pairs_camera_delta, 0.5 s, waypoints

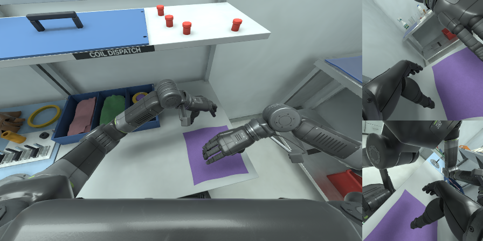R 146 133 447, -16 59 79, -94 16 -31, 94, tips 15 -7 124, 21 101 126, 4 102 126, -13 102 121, -28 101 104. L 95 -11 541, 16 49 85, -94 35 -2, 94, tips 15 8 124, 21 -101 126, 4 -101 125, -13 -102 121, -28 -99 105. Base. Head 0 54. Camera 574, 0 -55 -83

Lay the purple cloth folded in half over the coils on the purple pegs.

R: position x=-1 y=-1 z=-1 grip=-1 thumb thumb_x=+0 thumb_y=+0 thumb_z=+0 index index_x=+0 index_y=+0 index_z=+0 middle middle_x=+0 middle_y=+0 middle_z=+0 ring ring_x=+0 ring_y=+0 ring_z=+0 little little_x=+0 little_y=+0 little_z=+0 | L: position x=+0 y=+0 z=-1 rotation rx=+0.0 ry=+0.0 rz=-0.1 grip=-1 thumb thumb_x=+0 thumb_y=+0 thumb_z=+0 index index_x=+0 index_y=+0 index_z=+0 middle middle_x=+0 middle_y=+0 middle_z=+0 ring ring_x=+0 ring_y=+0 ring_z=+0 little little_x=+0 little_y=-3 little_z=-2 | base forward=-1 left=-6 turn_left=-6.5
